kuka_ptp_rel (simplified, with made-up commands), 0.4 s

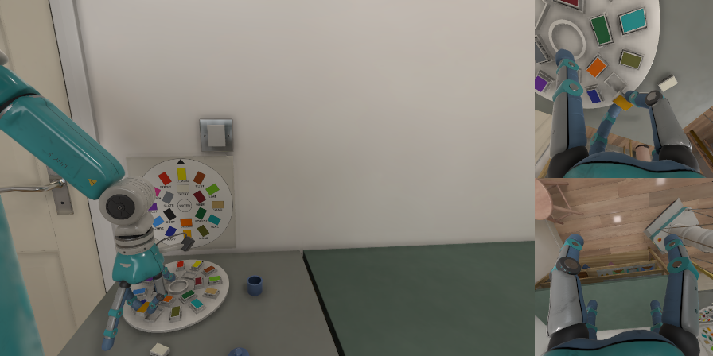R joints 48 95 -27 110 -74 104 123, 360 -453 404, 0 0 -100, 0 100 0, 126, tips 0 -73 123, 72 0 123, 0 72 123, -72 0 123. L joints 9 96 -60 115 -111 42 -21, 221 515 46, 0 0 -100, 58 -82 0, 12, tips 0 11 123, 83 0 119, 0 -14 122, -84 0 118. Torso joints 555. Base. Head 49 15. Camera 138 70 399, 64 73 -25, 75 -66 0

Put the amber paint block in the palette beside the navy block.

R: PTP_REL {A1 0.05, A2 -0.07, A3 -0.03, A4 -0.05, A5 -0.05, A6 0.04, A7 0.01}
L: PTP_REL {A1 1.26, A2 -2.56, A3 0.10, A4 -4.33, A5 2.25, A6 0.82, A7 -4.14}
L: GRIP(0.0)
L: SET_ring({ring_x 3.0, ring_y 0.0, ring_z 1.0})
